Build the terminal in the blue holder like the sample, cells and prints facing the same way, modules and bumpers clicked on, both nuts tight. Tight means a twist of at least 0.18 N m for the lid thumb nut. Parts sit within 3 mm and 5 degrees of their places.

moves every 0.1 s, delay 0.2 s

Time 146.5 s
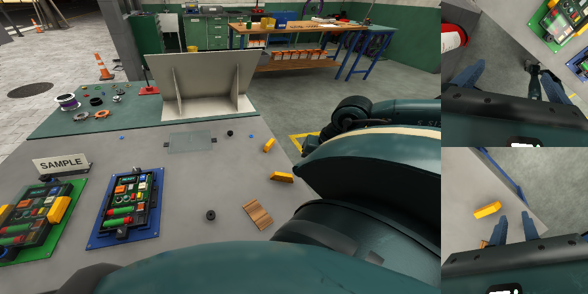C544 R570604324500600500592500462029e619523273 L359565248500600500581500558110e386507178 E463544

B498519479
B499511487
hold
R501501501
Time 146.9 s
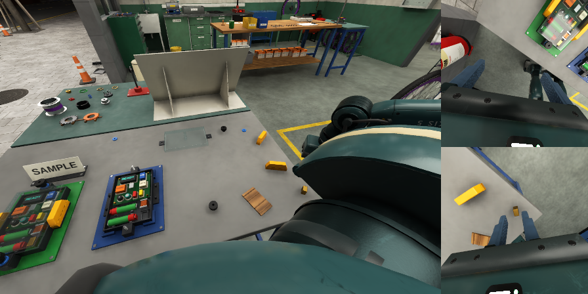C544 R570604324500600500592500462029e620523273 L360565248500600500581500558110e386507178 E463544

hold
hold
hold
hold
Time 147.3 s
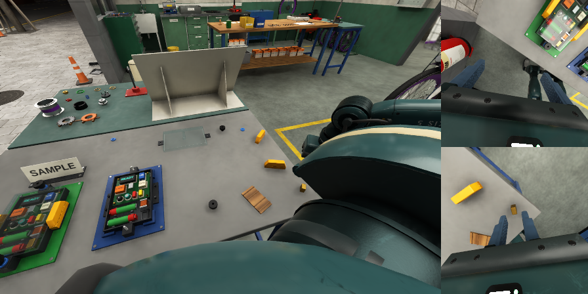C544 R570605324500600500592500462029e619523273 L359565248500600500581500558110e386507178 E463544

hold
R499504499
R498508497
R498513497499500500500
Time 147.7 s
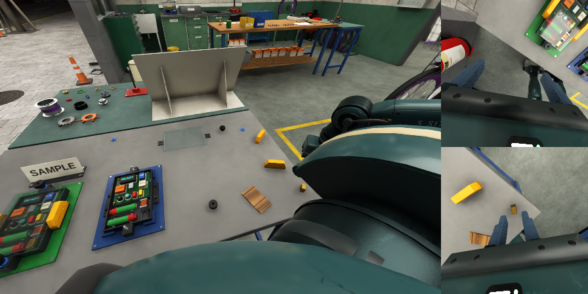C544 R570605324500600500592500462029e619523273 L359565248500600500581500558110e386507178 E463544

R499516498498501500500
R499514499
R500509499
R500504500
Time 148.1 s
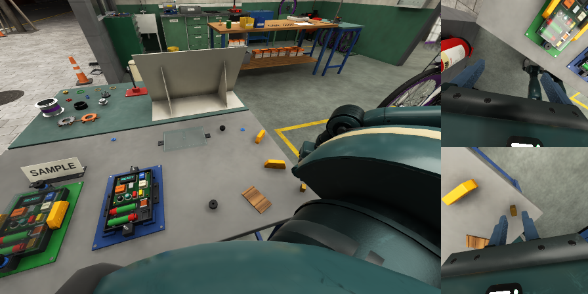C544 R569610323500600498592499461029e619523276 L359565248500600500581500558110e386507178 E463544

hold
hold
hold
R499503499
R497507499
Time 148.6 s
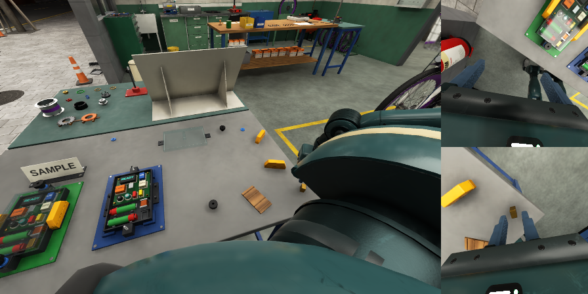C544 R569612323500600498592499461029e619524278 L359565248500600500581500558110e386507178 E463544

R497513499
R499516500500499500500
R500513500
R500509500
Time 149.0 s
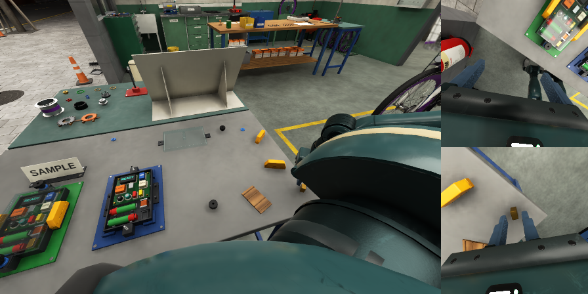C544 R568616323500600498592499461029e619524280 L359565248500600500581500558110e386507178 E463544

hold
hold
hold
R500500500500500500471
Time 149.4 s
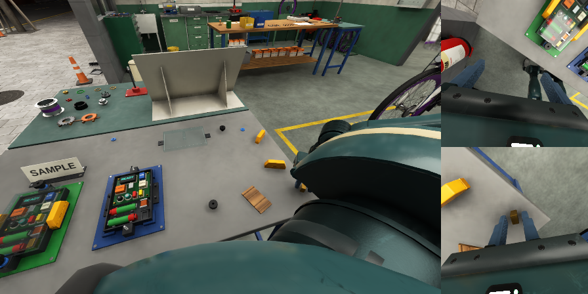C544 R568619323500600498592499462029e619525283 L359565248500600500581500558110e386507178 E463544

hold
hold
hold
hold
hold
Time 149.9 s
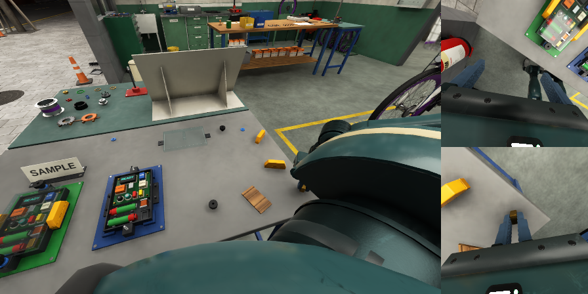C544 R568619323500600498592499462012e619525283 L359565248500600500581500558110e386507178 E463544

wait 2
R500493500
R499484500e503499488
R490473503500497500500
R478466507500494500500
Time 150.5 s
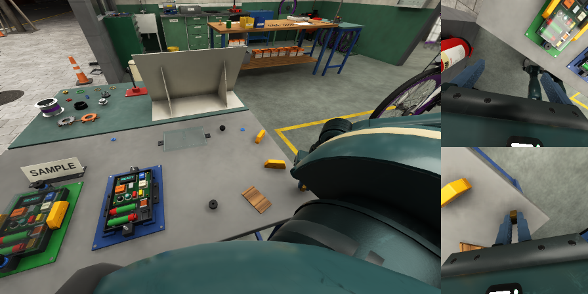C544 R568617323500600498592499462012e619525282 L359565248500600500581500558110e386507178 E463544

R462471512500493500500
R448481515500492500500
R440490515500492500500
R439495512500492500500
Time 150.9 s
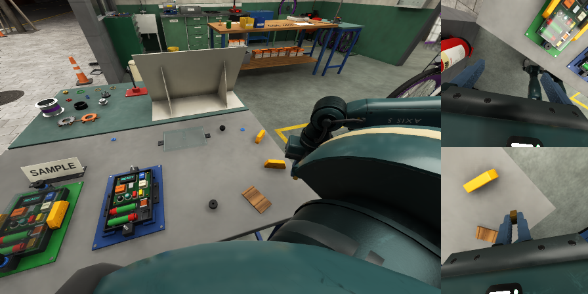C544 R557605327501600499595499470012e618527286 L359565248500600500581500558110e386507178 E463544

R439498508500491501500
R438500505500491501500
R438500502500491500500
R438500498500491500500e443524547
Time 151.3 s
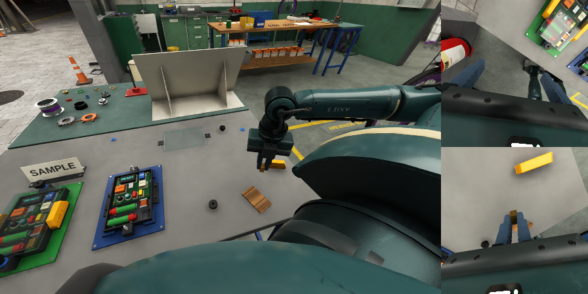C544 R531603331501600499598499482012e607539315 L359565248500600500581500558110e386507178 E463544

R438500493500491501500e439519539
R439500489501491501500e436516532
R440500485501491500500e435515526
R441500482500491500500e434511519
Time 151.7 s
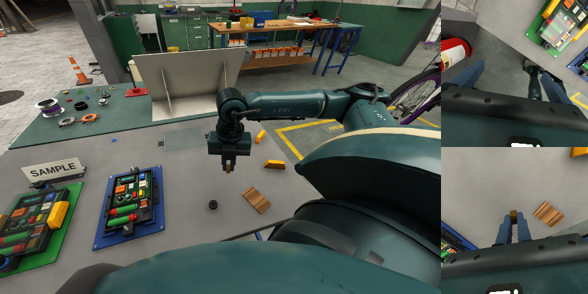C544 R504603330501600499600499496012e582551335 L359565248500600500581500558110e386507178 E463544

R442500478500491501500e435509512
R444500474500491501500e436506506
R445500470500491500500
R447500468500491500500
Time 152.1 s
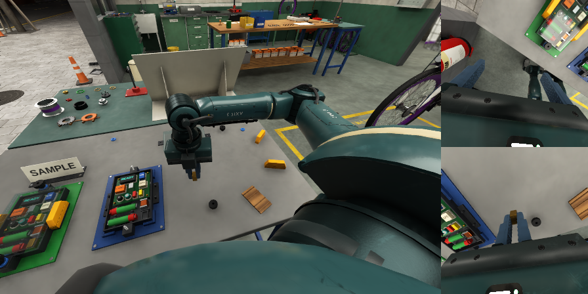C544 R479603322501600500600499509012e554556344 L360565248500600500581500558110e386507178 E463544

R451501466500492501500
R455502466500492501500
R465507472500493501500
R475511480500495501500
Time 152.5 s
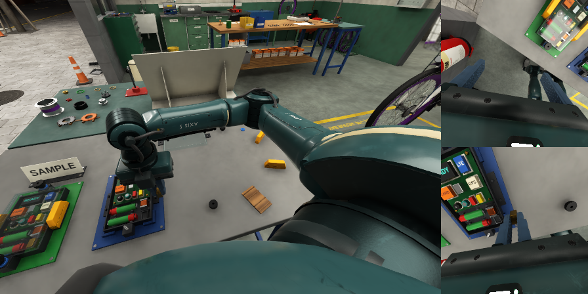C544 R457603308502600501598498521012e526557342 L360565248500600500581500558110e386507178 E463544

R488513489
R496511496
R500508500
R500505501
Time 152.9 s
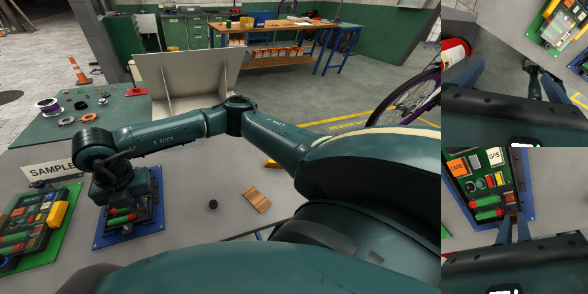C544 R448608301501600501596499527012e513559338 L360565248500600500581500558110e386507178 E463544

hold
R501501500
hold
hold
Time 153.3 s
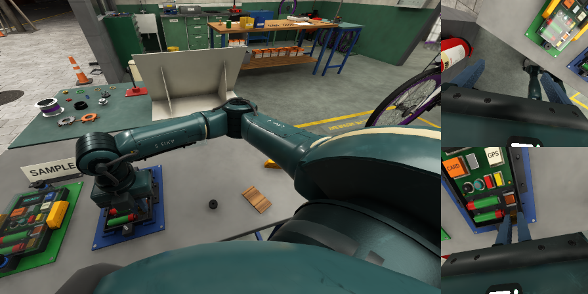C544 R448610301501600501596499527012e514561337 L359565248500600500581500558110e386507178 E463544

hold
R498505500
R498510499500499499500
R499512499
R499511500
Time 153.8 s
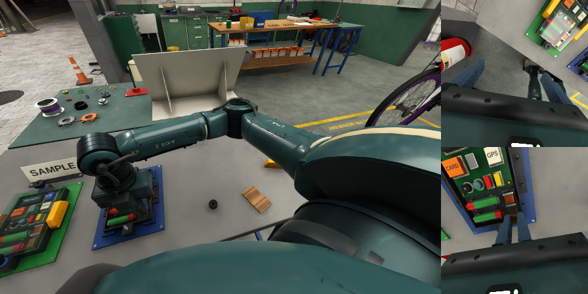C544 R448610301501600501596499527012e514561337 L359565248500600500581500558110e386507178 E463544

R500510501
R500509500
R500506500
hold
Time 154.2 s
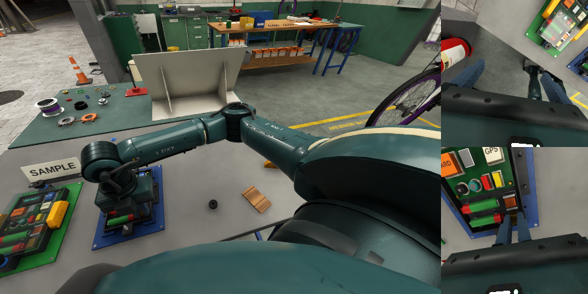C544 R448615301501600501596498528012e513563336 L359565248500600500581500558110e386507178 E463544

hold
R500501500
R500501500500500500510
R500501500500500500503
hold
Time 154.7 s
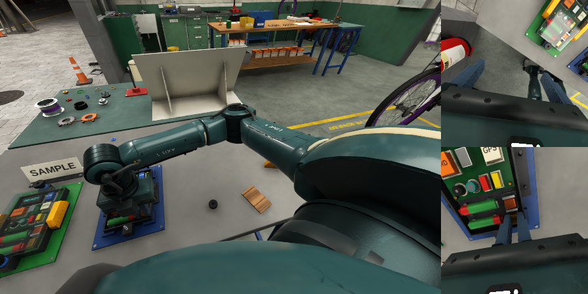C544 R448616301501600501596498528012e513564336 L359565248500600500581500558110e386507178 E463544

hold
hold
hold
hold
hold
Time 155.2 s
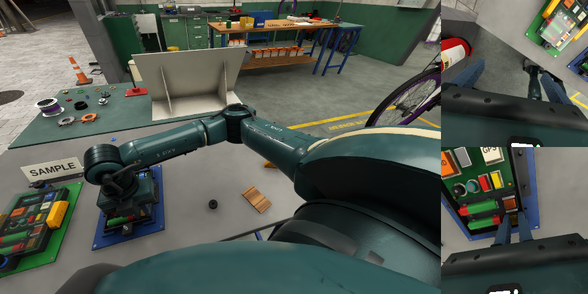C544 R448617301501600501596498528015e514564336 L359565248500600500581500558110e386507178 E463544

R500490500
R502480501
R512473510500503500500
R524473522500507500500
R536482533500510500500
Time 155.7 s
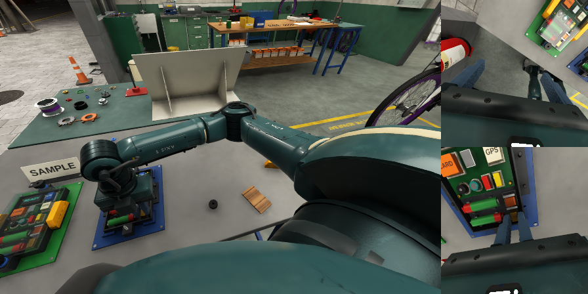C544 R448613301501600501596499528015e514562337 L359565248500600500581500558110e386507178 E463544

R544493540500511500517
R547500542500512500500
R548501542500512500500
R548500543500512499500
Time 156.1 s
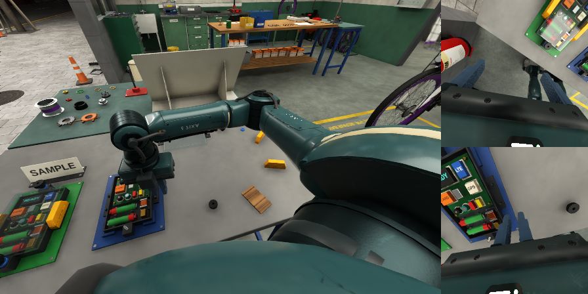C544 R462605314501600501599499515018e531558343 L359565248500600500581500558110e386507178 E463544

R548500543500512499500
R548500543500511500500
R548499543500511500500
R548500543500512499500
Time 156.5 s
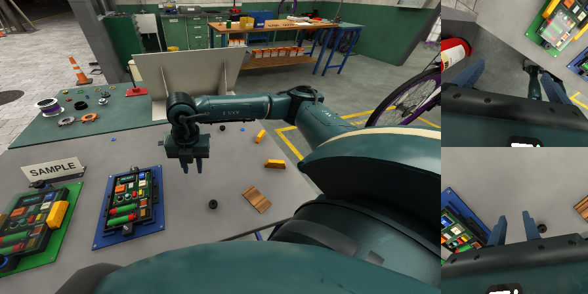C544 R483605332501600500600499497032e557556344 L359565248500600500581500558110e386507178 E463544

R548500543500512500500
R548500543500512500500
R548499543500512500500
R548500543500512500500
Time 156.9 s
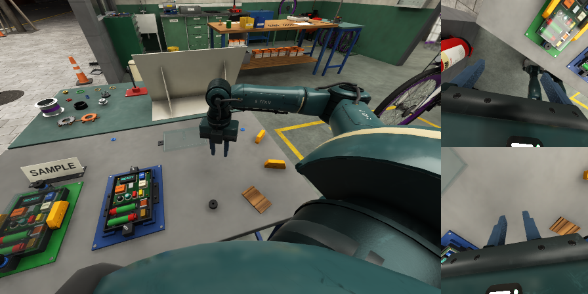C544 R503605350501600499598499480032e578552338 L359565248500600500581500558110e386507178 E463544

R548500543500512500500
R548500543500512500500e516490490
R547500542500511499500
R542502538501510499500
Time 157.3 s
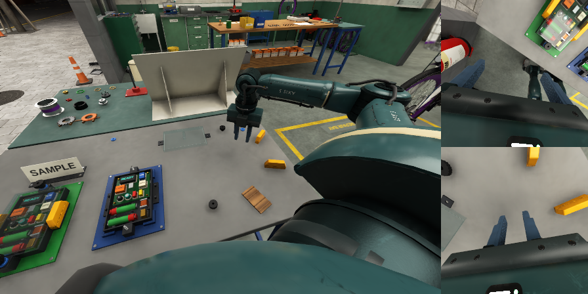C544 R524605369500600499593499463032e589549331 L359565248500600500581500558110e386507178 E463544

R534507530501509500500
R522510520501506500500
R511511510500504500500
R503507504
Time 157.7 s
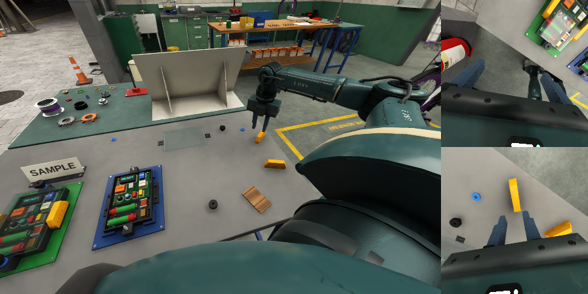C544 R542606385500600499586499449032e592547329 L359565248500600500581500558110e386507178 E463544

R501503501
hold
hold
R499504499
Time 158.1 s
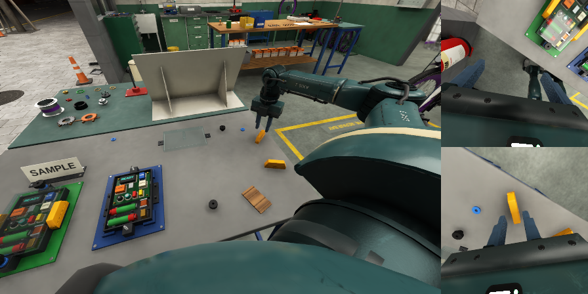C544 R545609387500600498584499446032e592547329 L359565248500600500581500558110e386507178 E463544

R499508499
R499514499
R500517500
R500514500
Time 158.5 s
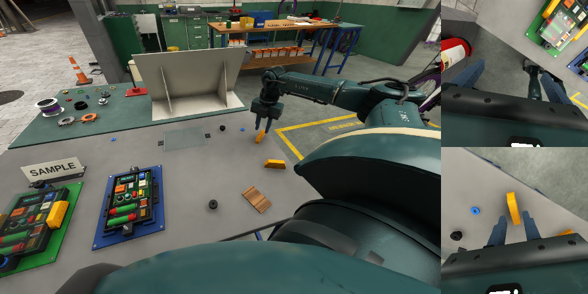C544 R545611387500600499584499446032e592548329 L359565248500600500581500558110e386507178 E463544

R500509500
R500504500
hold
hold
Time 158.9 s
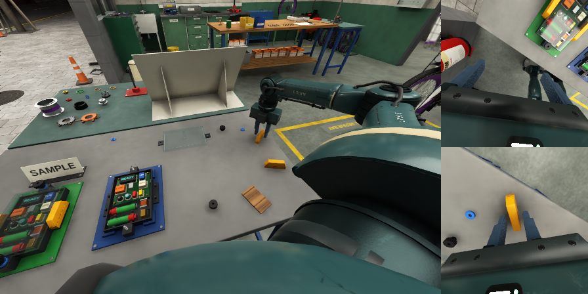C544 R545617387500600498584499446032e591549330 L359565248500600500581500558110e386507178 E463544

R500500500500501500468
hold
hold
hold
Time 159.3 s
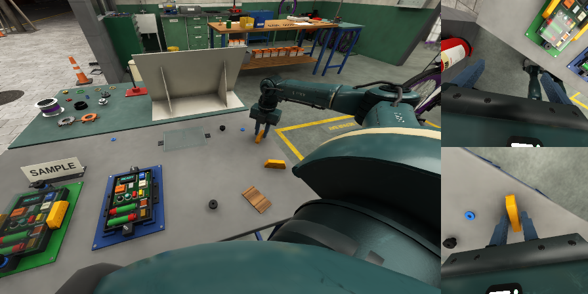C544 R545617387500600498584499445022e591549330 L359565248500600500581500558110e386507178 E463544

hold
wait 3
R500493500
R499484499500499500500
R492473494501496500500
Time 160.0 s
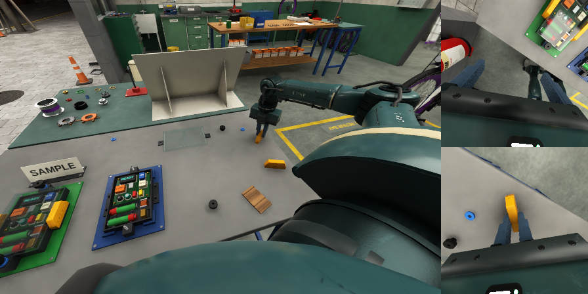C544 R545617387500600498584499445015e591549330 L359565248500600500581500558110e386507178 E463544

R482467486500492499500
R468472477500490499500
R456483470499488500500
R451493466499487500500
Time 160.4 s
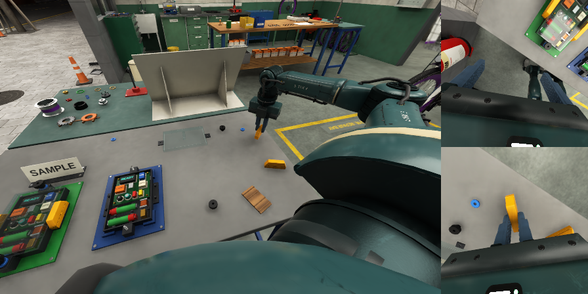C544 R541607384501600499587499450015e592547329 L359565248500600500581500558110e386507178 E463544

R450498465500488500500
R450500464500488500500e479504513
R450500464499488500500e473505515
R450500464499488500500e470507515
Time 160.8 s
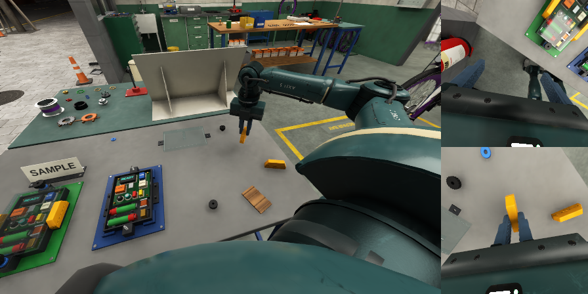C544 R522602370501600500594498466015e586549333 L359565248500600500581500558110e386507178 E463544

R450501464500488500500e465508515
R450500465500488500500e462508514
R450500464500488500500e456507513
R450501464499488500500
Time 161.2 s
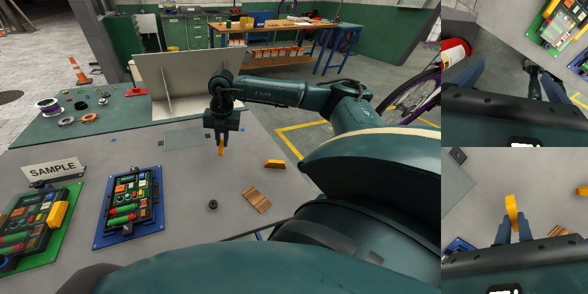C544 R500603355502600500599498484015e573551340 L359565248500600500581500558110e386507178 E463544

R450500464499488501500
R450500464500488501500
R451500465500487500500
R452501466500488500500
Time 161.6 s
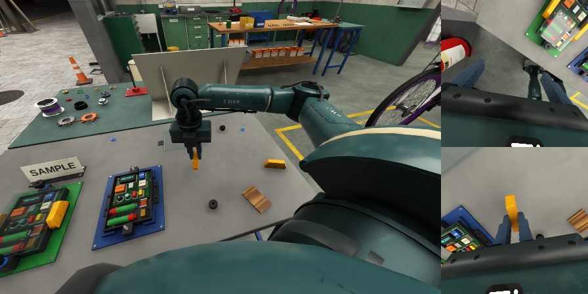C544 R479602340502600499600498502015e553554345 L360565248500600500581500558110e386507178 E463544

R455501468500489501500
R462504473500491501500
R471507479500493500500
R484509488500495500500
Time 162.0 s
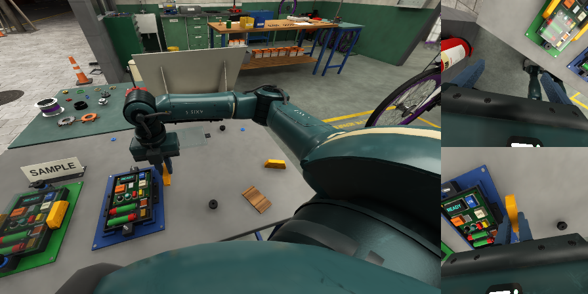C544 R458603325502600500598498520015e530556344 L360565248500600500581500558110e386507178 E463544

R493510495
R499508499
R500504500
R500502500
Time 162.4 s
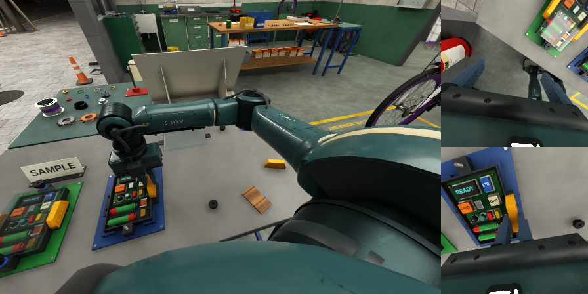C544 R450606319502600500596498527015e521558341 L360565248500600500581500558110e386507178 E463544

R500502500
hold
hold
hold
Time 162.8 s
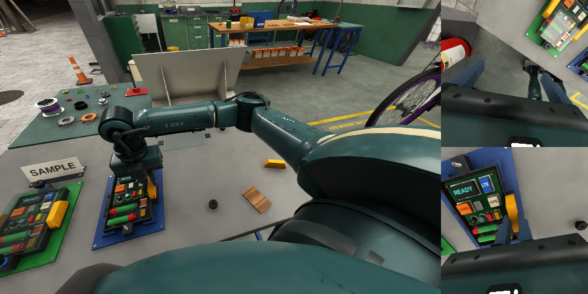C544 R450608319502600500596498527015e521559341 L359565248500600500581500558110e386507178 E463544

R500503500
R500506500
R500508500500499500500
R500508500
R500508500
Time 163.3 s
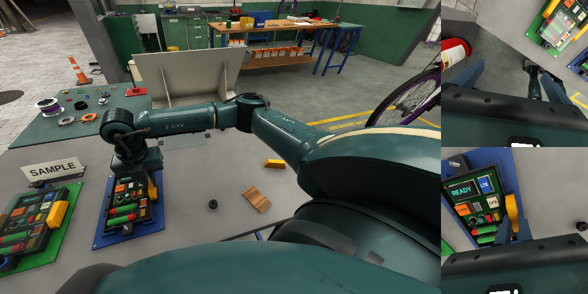C544 R450609319502600500596498527015e521559341 L359565248500600500581500558110e386507178 E463544

R500507501
hold
R500501500
hold
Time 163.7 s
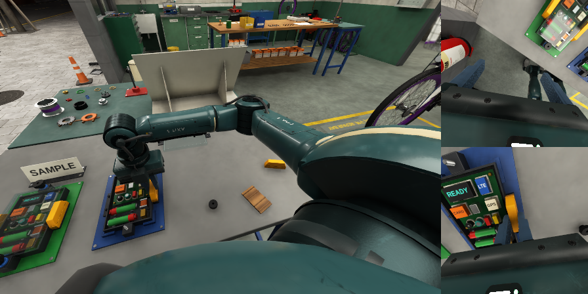C544 R450612319502600500596498528015e521561340 L359565248500600500581500558110e386507178 E463544

hold
R500503500
R500506500
R500509500
R500512500
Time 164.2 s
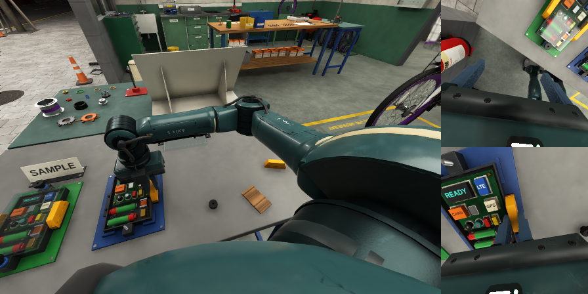C544 R450614319502600500596498528015e521561340 L359565248500600500581500558110e386507178 E463544

R500515500
R500517500
hold
hold
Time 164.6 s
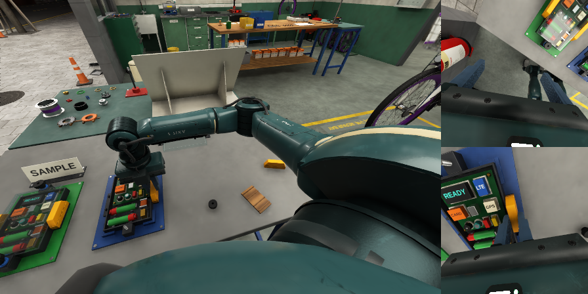C544 R449614320501600500596499528015e521562341 L359565248500600500581500558110e385507179 E463544

R500510500500500500500
R500504500
R500501500
R500500500500500500510
R500500500500500500505
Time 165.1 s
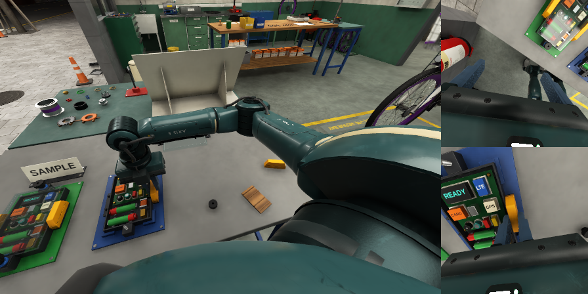C544 R450614319501600500596499528015e522561340 L359565248500600500581500558110e386507178 E463544

hold
hold
hold
hold
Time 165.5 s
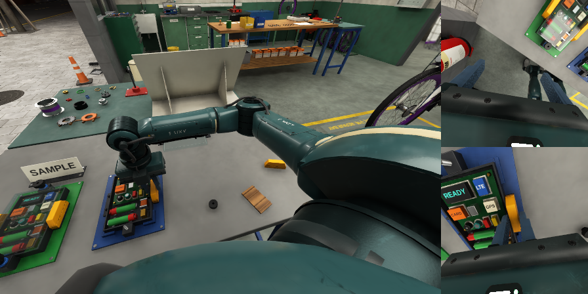C544 R450614319501600500596499528020e522561340 L359565248500600500581500558110e386507178 E463544

R500491500
R503482500500499500500
R520479505500492500500
R540483511500485500512
R554490516500482501500
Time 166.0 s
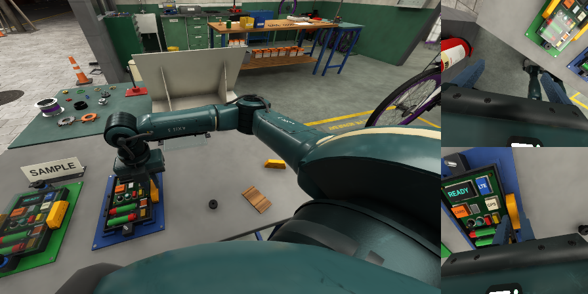C544 R450610319501600500596499528020e522560341 L359565248500600500581500558110e386507178 E463544

R560497517500481500500
R562501517500480500500
R561501517499480500500
R562500517499480499500e568487489
